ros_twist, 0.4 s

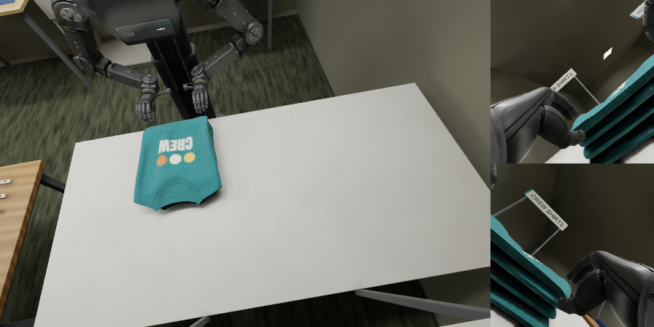R 310 -90 86, 84 -3 -53, 53 -2 85, 32, tips 13 14 104, 18 59 105, 3 59 105, -11 60 102, -23 62 92. L 308 118 86, 85 -3 -53, -53 2 -85, 26, tips 13 -20 104, 17 -59 105, 4 -59 105, -10 -59 102, -23 -61 92. Base. Camera 960 278 815, -45 -1 -89, 15 99 -8

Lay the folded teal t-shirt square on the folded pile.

right_twist: {linear: {x: -0.001, y: -0.004, z: 0.046}, angular: {x: -0.01, y: 0.03, z: 0.00}}
right_gripper: {position: 0.033}
right_thumb: {thumb_x: -0.001, thumb_y: -0.015, thumb_z: 0.001}
right_index: {index_x: 0.000, index_y: 0.015, index_z: 0.000}
right_middle: {middle_x: 0.000, middle_y: 0.011, middle_z: 0.000}
right_ring: {ring_x: 0.000, ring_y: 0.008, ring_z: 0.000}
right_little: {little_x: -0.002, little_y: 0.006, little_z: 0.000}
left_twist: {linear: {x: 0.000, y: 0.005, z: 0.045}, angular: {x: 0.02, y: 0.04, z: 0.00}}
left_gripper: {position: 0.031}
left_thumb: {thumb_x: 0.000, thumb_y: 0.007, thumb_z: 0.000}
left_index: {index_x: 0.000, index_y: -0.009, index_z: 0.000}
left_middle: {middle_x: 0.000, middle_y: -0.009, middle_z: -0.001}
left_ring: {ring_x: 0.000, ring_y: -0.009, ring_z: 0.000}
left_little: {little_x: 0.000, little_y: -0.008, little_z: 0.000}
cmd_vel: {linear: {x: 0.000, y: 0.000}, angular: {z: 0.000}}
